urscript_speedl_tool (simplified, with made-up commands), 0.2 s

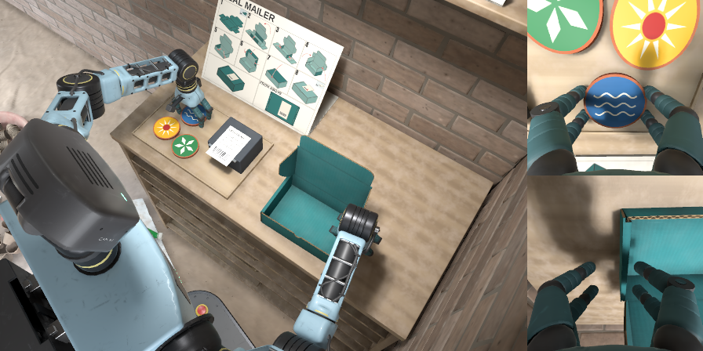R 222 1102 407, 15 97 21, -82 0 58, 49, tips 19 -33 131, 19 32 131, -19 32 131, -19 -32 131. L -231 1165 843, 0 100 0, -81 0 59, 71, tips 19 43 131, 19 -44 132, -19 -43 132, -19 43 132. Base. Camera 1989, -1 88 47, 100 1 0

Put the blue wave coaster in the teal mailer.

right: speedl(in_tool([0.005, -0.053, -0.022, 0.03, 0.61, -0.03]), a=5)
right: rq_move(122)
right: set_thumb([0.000, -0.010, 0.000])
right: set_index([0.000, 0.016, 0.000])
right: set_middle([0.000, 0.015, 0.000])
right: set_ring([0.000, -0.013, 0.000])
left: speedl(in_tool([0.000, 0.000, 0.000, 0.00, 0.00, 0.00]), a=5)
left: rq_move(127)
left: set_thumb([0.000, 0.000, 0.000])
left: set_index([0.000, 0.000, 0.000])
left: set_middle([0.000, 0.000, 0.000])
left: set_ring([0.000, 0.000, 0.000])
set_base([0.000, 0.000, 0.00])
